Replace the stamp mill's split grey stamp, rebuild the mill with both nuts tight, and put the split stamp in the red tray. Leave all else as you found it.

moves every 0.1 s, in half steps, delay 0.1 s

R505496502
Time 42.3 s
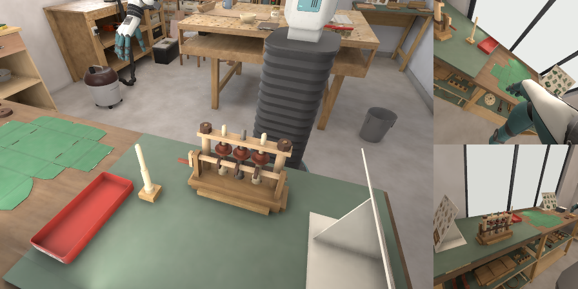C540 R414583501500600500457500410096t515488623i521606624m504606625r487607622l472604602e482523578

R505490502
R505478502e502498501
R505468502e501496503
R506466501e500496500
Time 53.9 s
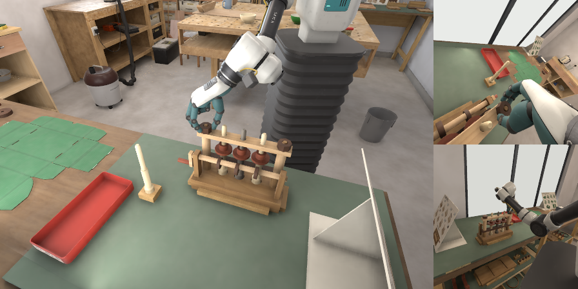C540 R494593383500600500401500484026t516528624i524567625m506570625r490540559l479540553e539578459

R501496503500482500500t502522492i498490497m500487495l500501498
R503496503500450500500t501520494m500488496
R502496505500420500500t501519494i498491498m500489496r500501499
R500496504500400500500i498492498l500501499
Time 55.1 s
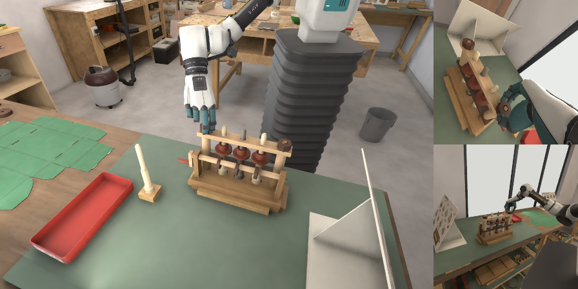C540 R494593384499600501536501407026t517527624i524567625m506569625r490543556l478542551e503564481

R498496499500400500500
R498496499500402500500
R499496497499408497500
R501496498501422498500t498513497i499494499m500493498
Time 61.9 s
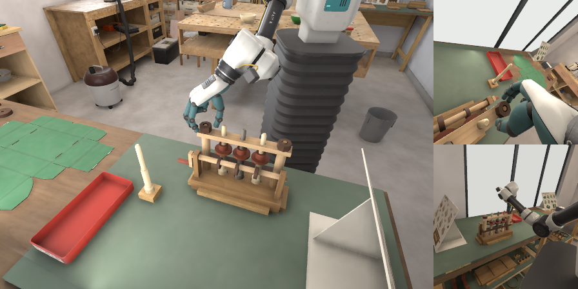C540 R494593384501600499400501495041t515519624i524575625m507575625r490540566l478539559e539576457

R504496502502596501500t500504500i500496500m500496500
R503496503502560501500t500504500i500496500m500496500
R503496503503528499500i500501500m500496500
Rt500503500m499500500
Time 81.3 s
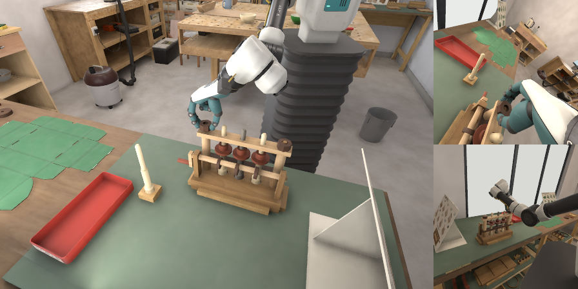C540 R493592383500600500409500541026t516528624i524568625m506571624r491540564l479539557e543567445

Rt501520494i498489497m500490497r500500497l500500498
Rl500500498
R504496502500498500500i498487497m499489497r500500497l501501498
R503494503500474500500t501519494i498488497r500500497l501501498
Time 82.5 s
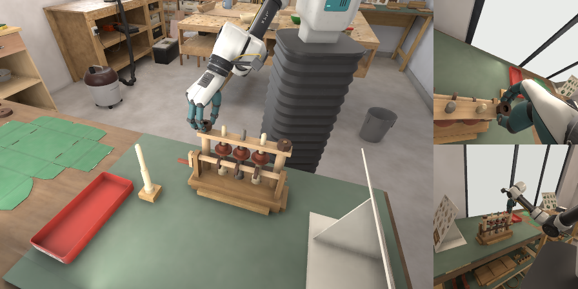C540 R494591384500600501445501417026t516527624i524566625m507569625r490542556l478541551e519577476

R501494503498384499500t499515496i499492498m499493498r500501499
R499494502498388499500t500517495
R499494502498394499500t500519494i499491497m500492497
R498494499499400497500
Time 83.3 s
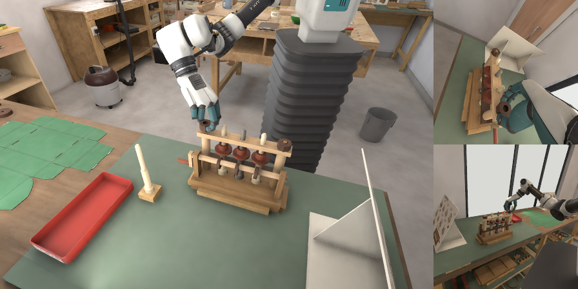C540 R493591384500600500576500435026t517527624i525567625m507569625r490543556l478542551e506559468

R501496498500420500500t498514496i498492498m500493498
R503496499500448500500t499505499i500497500m501498500
R503494499500476500500t500499500i501501500m501501500
R504496500500496500500t500497500i501503500m500503500
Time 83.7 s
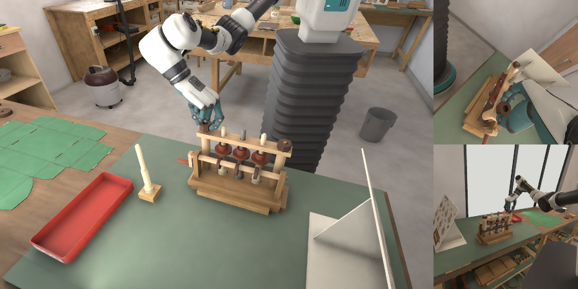C540 R493591384500600500595500468028t518526624i525568626m507570625r490543556l478542551e512551454

R504496502500510500500t499495500i500505500m500505500
R502496501500538500500t497493500i499508500m500506500r500498504l501498503
R503496503500564500500t496493500i499506500m500503500r500499504l500499503
R504496506501584498500t498496500i499503500r500498507l500499504
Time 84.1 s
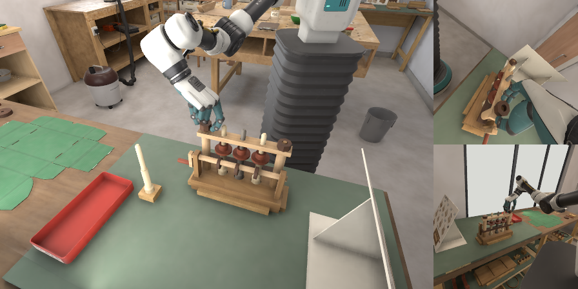C540 R493591383499600500585501447042t516519624i524575626m507576625r490541559l479541553e509556462

R506494507501594498500t499499500l500499502
R505494504499598497500r500500504l501497504
R506496501498598499500r500500502l501498503
R506498501498598499500r500500502l500500504
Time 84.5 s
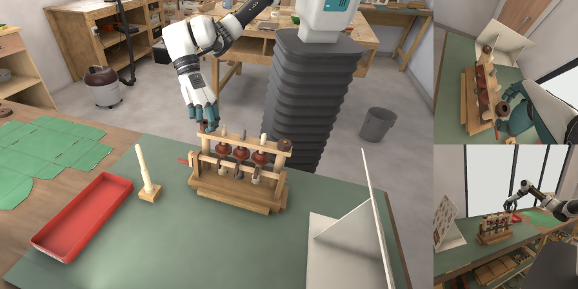C540 R493591384500600500536500407043t515518624i524576626m507575625r490541564l479538557e503563480

R507498499500602500500r500500502l500500502
R504498500500606500500r500500502l500500501
R503498499500612500500
R503498499500616500500
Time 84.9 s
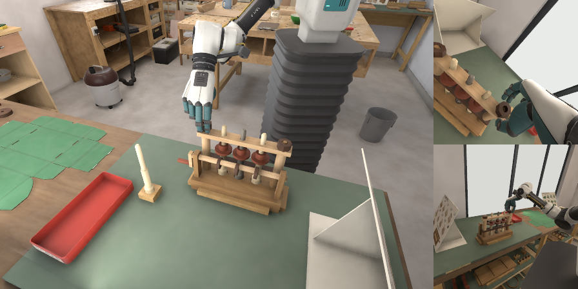C540 R494591384501600499456500410043t515518624i524576626m507575625r490541566l479539559e512574480

R503498499502618501500
R503498499502622501500
R504498500504626502500
R504498500504626500500
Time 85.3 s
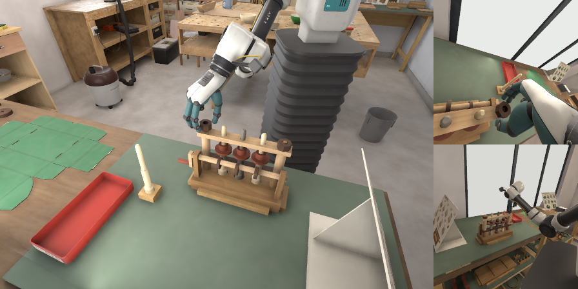C540 R493591383501600499407500462043t515518624i524576626m507575625r490541566l479539559e534579463

R504498500504620500500t500505500i500494500m499496500
R503496499504606502500
R504496502502584501500i500494500m500496500
R503494503502548501500t500504500i500495500m500496500
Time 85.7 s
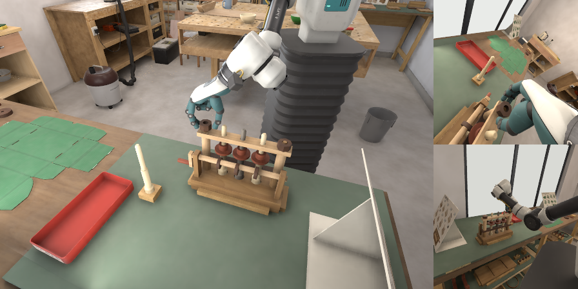C540 R493591383500600499406500534034t515522624i524570626m506572625r490541566l479539559e543568447

Rm501500500
Rt500503500i500499500m500501500
R505496502500488500500t500501500i499497500m500499500
R505496502500458500500t501510497i499493498m499493498r500500498l500501499
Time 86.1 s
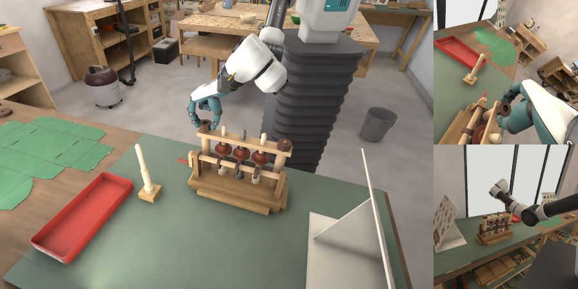C540 R493591383500600500408500538031t515525624i524569626m507572625r490541566l479539559e543567446

R505498504500424500500t501515496i499490497m499491497r500500497l501500497
R503496503500398500500t501516495i499488496m500491497l501501497
R503496503500382500500t501518495i498488497m500491497r500500497
R503494503500374500500t501522493i498487496m500489497r500500497l501501498
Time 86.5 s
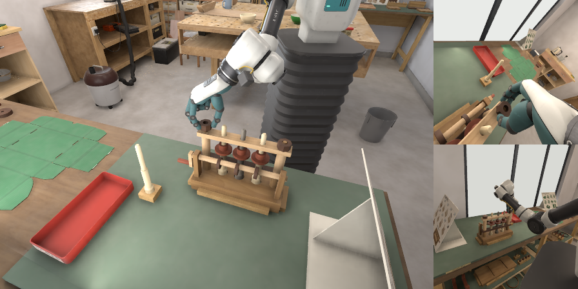C540 R494591383500600500403500476026t516527624i524567625m506569624r490541563l479540556e537577459

R503494503498374499500t502525491i498486496m500488496l500500498
R503494503498376499500t502527490i498485495m500488496r500500497l500500498
R501494503498382499500l500500498
R501494503498384499500t501525491i498486496r500500497l500501498
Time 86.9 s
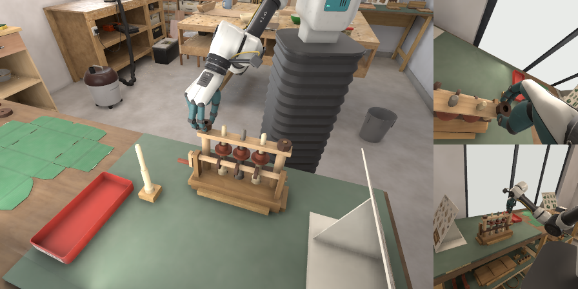C540 R494591384500600501454501411026t516527624i524566625m506569625r490540560l479540554e516576477

R501494503498388499500t501522493i498488497m499490497l500501498
R500496500499392497500t500519494i498489497m500492497r500501498l500501498
R500496500499398497500t500517495i498490497
R498494499499400497500t500514496i498492497m500494498r499501499l500501499
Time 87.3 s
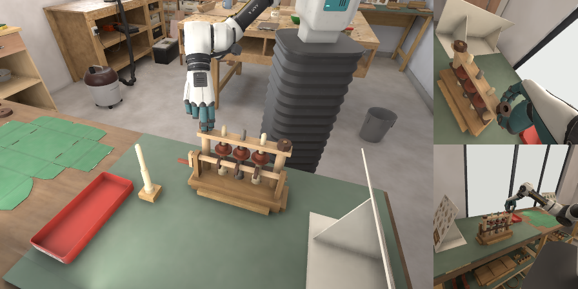C540 R494591384499600501526501404026t516527624i524566625m506569625r491541557l479541552e503564481

R498496499498400499500t500513497i499493498m500495499r499501499
R497496497500402500500t500515496i499492498
R499496497500408500500t499519494i499490497m500493497r500501499
R499496497501414498500t499520494i498489497m500492497r500501499
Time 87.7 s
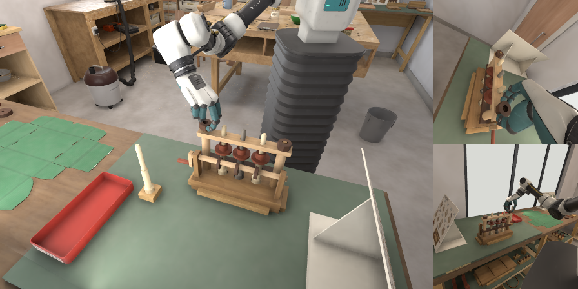C540 R493591384499600500580501441027t517526624i524567625m506569625r490542556l478542551e507558465

R501496498501434498500t499510498i499494499m500496499
R503494499501464498500t500499500i499500500m500500501r500499500
Rt500497500i500502500m500502500
R504496502502502501500t499496500i500504500m500504500
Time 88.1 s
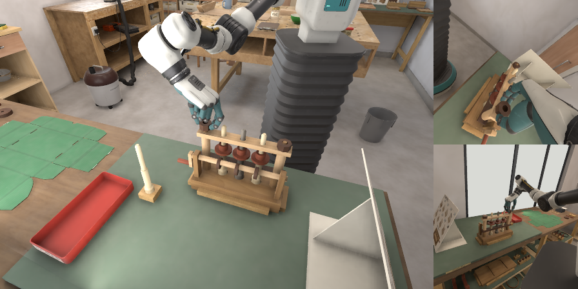C540 R493591384500600499595500468030t519524624i524569626m507570625r490542556l478542551e512551454

R504496502502522501500t498494500i500507500m500507500r500499502l500499501
R503496503502550501500t497494500i499507499m500504500r500499504l501497503
R502496505500574500500t497495500i499504499l500499504
R504496506500590500500t498498500i500501500r500500506l500499503
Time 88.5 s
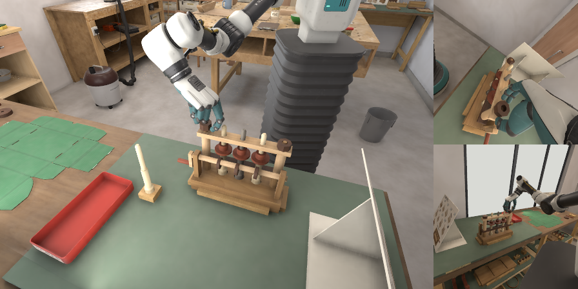C540 R493591383499600501581501442042t516518624i524576625m507575625r490540560l479540554e508557464

R507496505498596499500r500500505l500500502
R507496503498598499500t500501500r500500504l500500503
R506496501498598499500r500500502
R506496501498600499500r500500502l500500503
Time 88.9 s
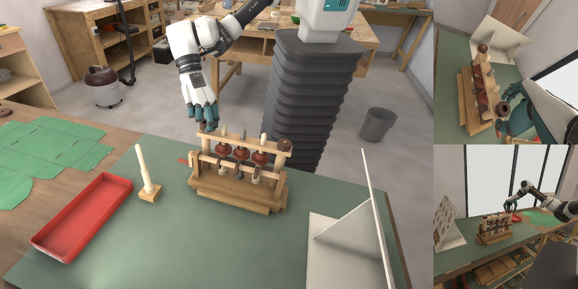C540 R493590384499600501528501404042t515518624i524575625m507575625r490540565l478540557e503564481

R505498498498600499500
R503498499500604500500l501500501
R503498499500610500500l501500501
R503498499500612500500
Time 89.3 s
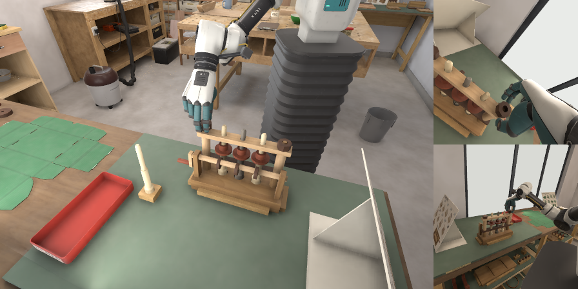C540 R494590384500600499458499409042t515518624i524575625m507575625r490540566l479540559e514575479

R504498500502610501500t500503501i499496500m500497501
R504498500503600499500t500504501i499495500m500496501
R504498500502588501500t500504500i500494500m500495500
R502498501504558502500t500505500i500495500m500494500
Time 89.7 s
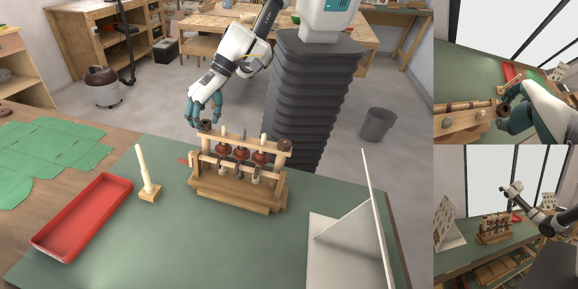C540 R494590383500600498410500457035t515522625i523571626m507571626r490540566l479540559e533579464

R504498502504528502500t500505500i500495500
Ri500497500m500499500
Rt500505499i500497499m499496498r500500499
Rt501513496i499493498m499491496r500500497l500500498
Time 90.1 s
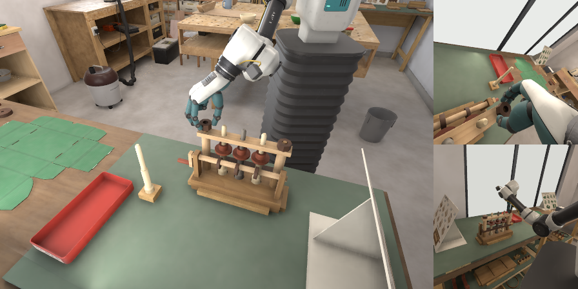C540 R494590383500600500405500469029t516525625i524567626m507570626r490540566l479540559e536578461

Rt501516495i499492497m499489496
Rt501516495i499491497r500500497l501500497
R503496503t501518494i499491497m500489496r500500497
Rt501517495r500500497l501501498
R503496503500490500500t501520493i498490497m500487495r500500497l500500498
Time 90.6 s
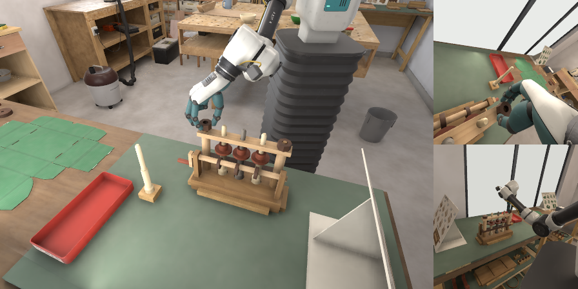C540 R494591383500600500405500469026t516527624i524566625m506569625r490540562l479540556e536578461

R503496503500462500500i498489497r500500497l500500498
R504496506501432498500l500500498
R502496505501412498500m500488496r500501497l500501498
R502496505500400500500
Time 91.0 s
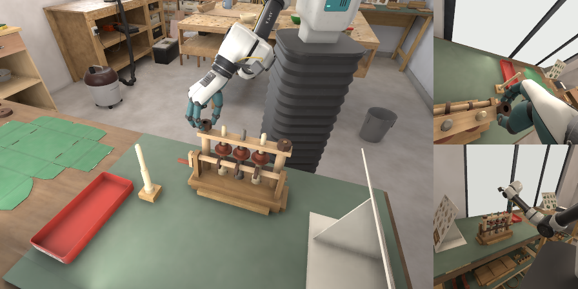C540 R494591383500600501424501435025t517527623i524566625m506569625r490540559l479540553e527579470

R502496505498398499500
R502496505498394499500t499521494r499501499l500501498
R501496503499394497500
R501496503501396498500
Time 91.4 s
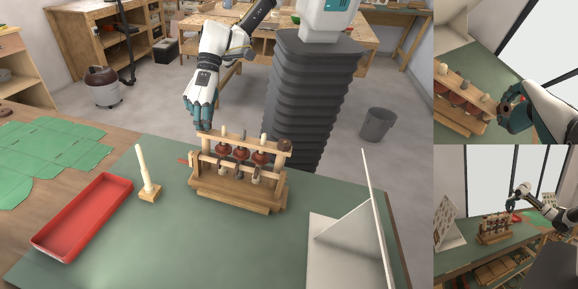C540 R494591384500600501486501401025t516527624i524565625m507569625r490541557l478542551e508570482

R499496502498400499500t500519495i498491498m499489497r500501499
R499496502498402499500t501517495i499493498m499490497
R497498501498410499500t501516495m499491497r500501499
R498498499498426499500t500515496i499494498m500492497
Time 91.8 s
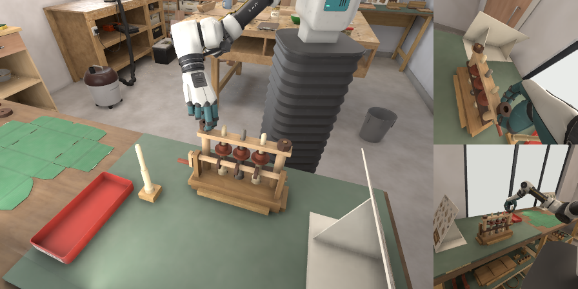C540 R494591384500600500549501413026t516527624i524566625m506569625r490542556l478542551e503562477

R501496498498456499500
Rt499517495i499492498m500491497r500501500
Rt499519494m500490497
hold
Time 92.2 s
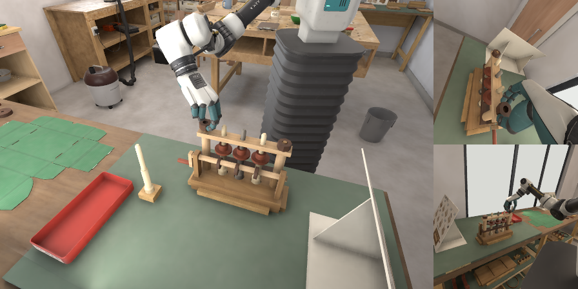C540 R494591384500600500565500424026t516526624i524565625m506568625r490543556l478542551e504560473

Ri498492498
Rt499518495
Rt499517495m500491497
R501498498500500500500
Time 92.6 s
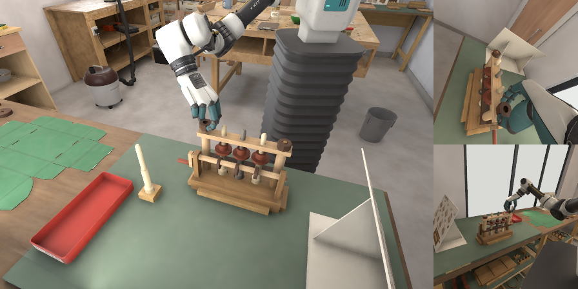C540 R494591384500600500566500425026t516526624i524565625m507568625r490543556l478542551e504560473

Rt499516495i499493498
Rm499492497
R501486498t499514496i499494498
R500470500i499495499m499493498
R500456500500504500500t498513497
R500454504500510500500t499509498i499497499m500495498
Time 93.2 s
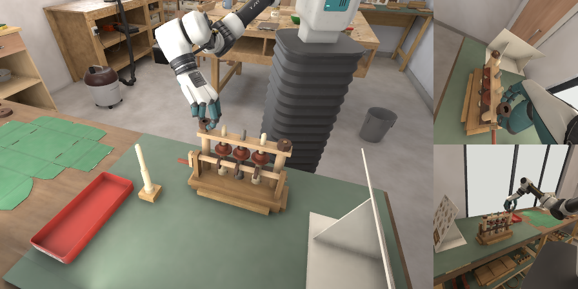C540 R493588384500600500565500424026t515526624i524565625m506569625r490543556l478542551e503559472

R496464509500520500500t500507498i499497499m501495498
R494484515500532500500
R488500519500546500500i500498500
R486510522500556500500t501508499
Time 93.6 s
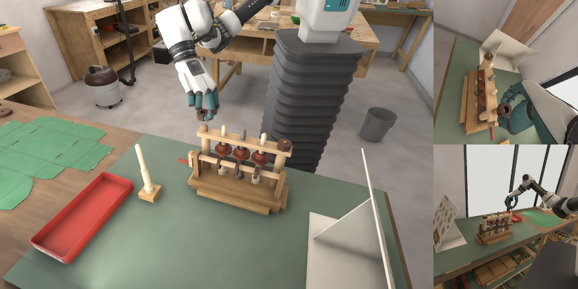C540 R492583386500600500552500414027t514525624i523565625m507569625r490543556l478542551e499557479

R485514524500564500500t501509498i500497499
R484516526500568500500t502511498i499496499m499494498
R484518526500568500500t502512497
R484520526498568499500i499496499m499493498
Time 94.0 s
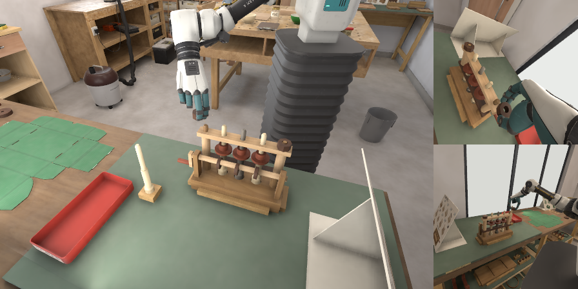C540 R488586390500600500510500401027t514526624i524565625m506569625r490543556l478542551e494556493

R487528525498562499500
R487538525500554500500m500493498
R490558528502544501500
R494578534502532501500t500508498i499496499m500495498
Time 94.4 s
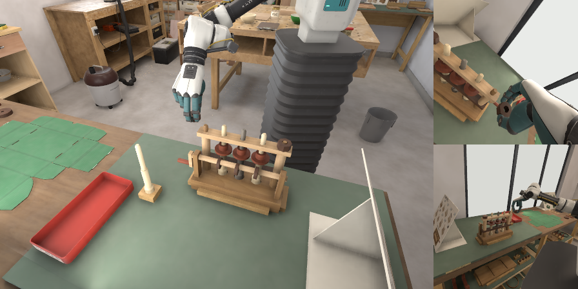C540 R485593395500600500470500405026t515526624i523566625m506569625r490543556l478542551e495559499

R497596538500520500500t500507499i500497499m500495499
R499606537
R502610536
R504610537
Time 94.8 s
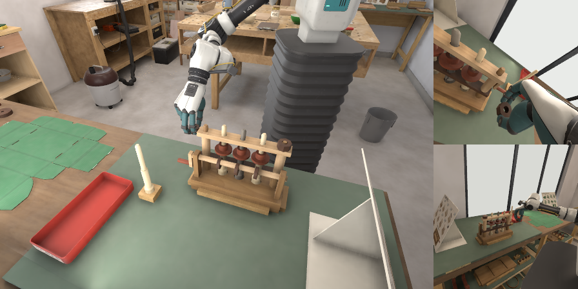C540 R484613402500600500459500409027t515525624i524565625m506569626r490543556l478542551e501568507

R503604532
R504594526
R502572516
R502552510
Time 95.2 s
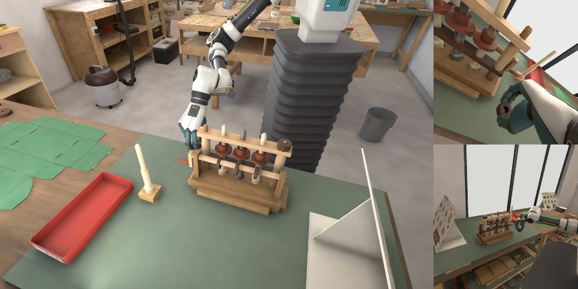C540 R484633408500600500459500409027t515525624i524565625m506569626r490543556l478542551e509577510

R501528503
hold
hold
R503496499
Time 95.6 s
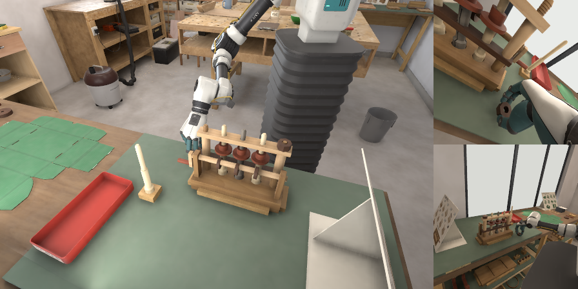C540 R484639409500600500459500409027t515525624i524565625m506569626r490543556l478542551e511579510

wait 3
Rt502508498i499497499
hold
R501496498
hold
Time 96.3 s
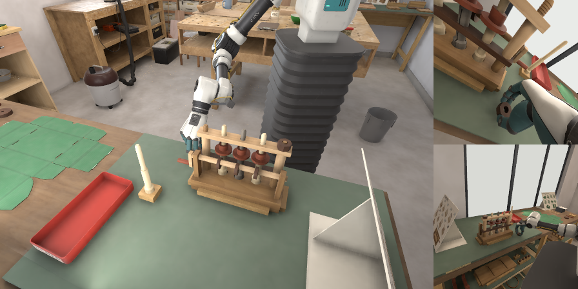C540 R484639409500600500459500409027t516526624i523566625m506569626r490543556l478542551e511579509

R501498498
hold
hold
hold
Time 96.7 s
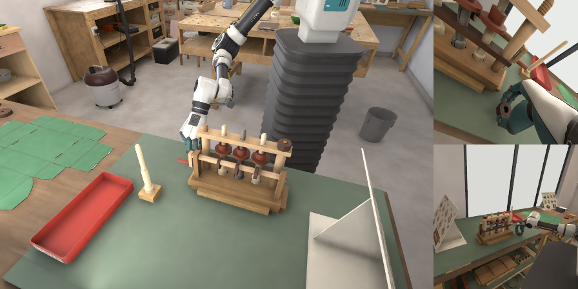C540 R484639409500600500459500409027t516526624i523566625m506569626r490543556l478542551e512579509

R503504497501502503500t499508498
R506512496
R506518496
R504516500499500502500t500506499i499498500m500497499
R502508501t500502500i500499500m500499500
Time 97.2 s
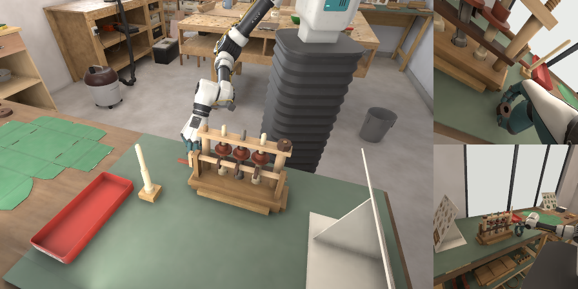C540 R484642408499600500458500409027t515526624i523566625m506569626r490543556l478542551e515582508

Rt501499500i500501500m500501500
Rt501497500i500503500m500503500
Rt500495500i500505500m500505500
R503498499t500492500i500509500m500508499r500498503l500498504
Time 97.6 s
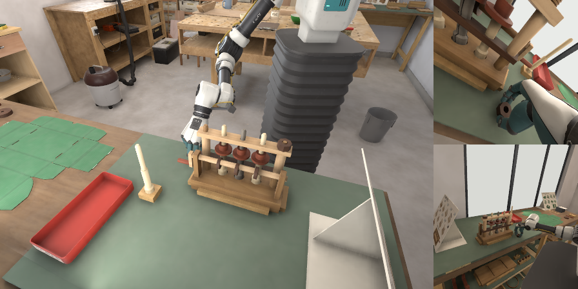C540 R484643408499600500458499409031t516523624i523568625m506571626r490543556l478542551e515582508

Rt500494500m500506499r500499503l500499503
Rm500503499r500498506l501498506
Rt500499500r500499504
Rm500499500l500500503
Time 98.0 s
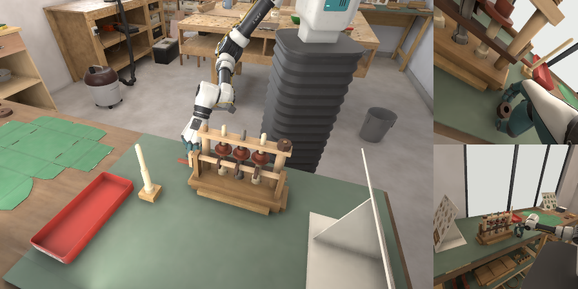C540 R485643408499600500458499409045t515517624i523576625m506577625r490541561l479540555e515582508

Rr500500502l500500502
Rr500500502l500500502
Rr500500502
Rr500500502
Rl500500501
hold
R502486501r500499501
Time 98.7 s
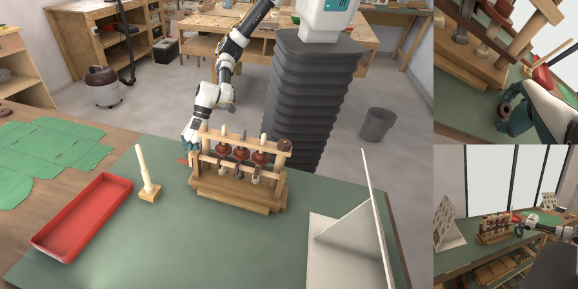C540 R485643408499600500458499409045t515517624i523576625m506577625r490541565l478539559e515582508

R502468501
R510444498500504500500
R526422496500508500500
R548410490500516500500
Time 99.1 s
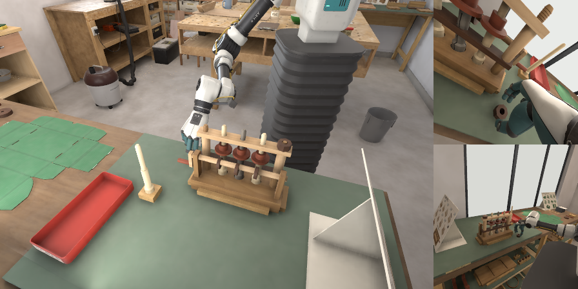C540 R486633408499600500456499410045t515517624i523576625m506577625r490540566l478539560e511579509

R569408487500526500500
R582408481500532500500
R587410481503532499500
R588408479503532499500
